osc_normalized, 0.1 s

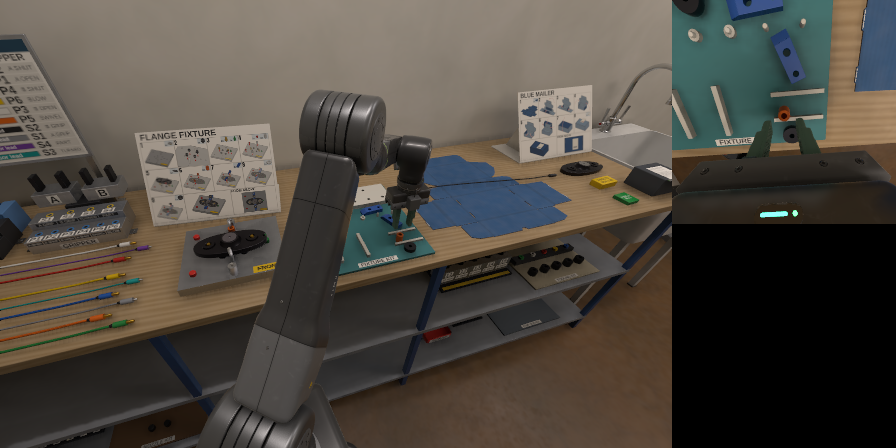R 419 -515 82, 0 1 -100, -17 -98 -1, 34. Camera -92 -42 626, 69 -34 -63, -45 -89 0

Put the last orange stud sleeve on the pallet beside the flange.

[-0.001, -0.003, -0.018, 0.000, 0.000, 0.000, 0.39]
